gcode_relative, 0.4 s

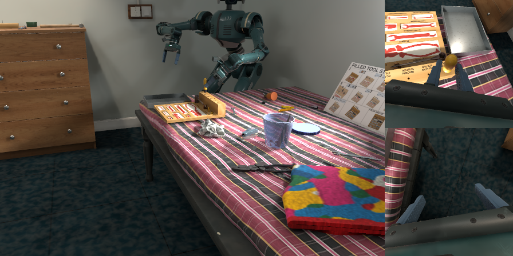R 444 -195 178, 34 0 -94, 0 -100 0, 110. L 653 304 126, 46 -58 -67, -80 -61 -2, 30. Base. Camera 2179 1524 575, -71 -62 -34, -66 75 0

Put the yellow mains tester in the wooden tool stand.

T2 G91 G1 X-14.5 Y18.1 Z28.8 A0.7 B0.4 C0.0 S30.0
